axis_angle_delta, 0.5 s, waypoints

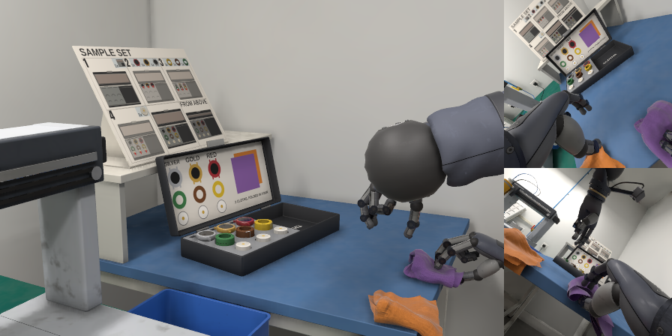R 449 -14 21, 74 35 -57, 52 24 82, 18, tips 15 30 124, 24 63 125, 6 64 125, -10 39 63, -21 38 57. L 512 102 126, 8 1 -100, -99 -12 -9, 57, tips 15 -11 124, 24 -82 125, 7 -82 125, -10 -40 66, -22 -39 59. Base. Camera 27 961 432, 69 -70 -20, -71 -70 0

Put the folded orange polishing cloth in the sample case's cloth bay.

right position: 0.0 0.0 0.0; rotation: 0.06 -0.05 1.00 0.5; gripper: 0.9; thumb: 0.0 0.5 0.0; index: 0.0 -0.5 0.0; middle: 0.0 -0.6 0.0; ring: 0.0 0.1 0.3; little: 0.0 0.1 0.2
left position: 0.0 -0.1 -0.1; rotation: -0.91 -0.14 -0.40 0.8; gripper: 5.7; thumb: 0.0 0.0 0.0; index: 0.0 0.0 0.0; middle: 0.0 0.0 0.0; ring: 0.0 0.0 0.0; little: 0.0 0.0 0.0
base: 0.0 0.0 -0.1
